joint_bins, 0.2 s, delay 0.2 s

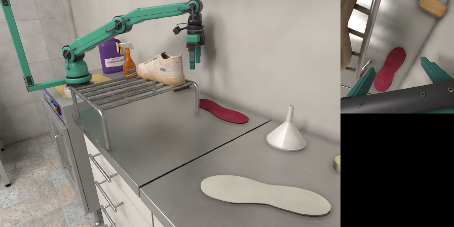R joints -32 62 23 95 -4, 549 349 182, 0 0 -100, -59 81 0, 100. Camera 1320 -330 426, -75 52 -42, 59 81 -5

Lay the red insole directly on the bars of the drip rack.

128 135 128 120 175 233
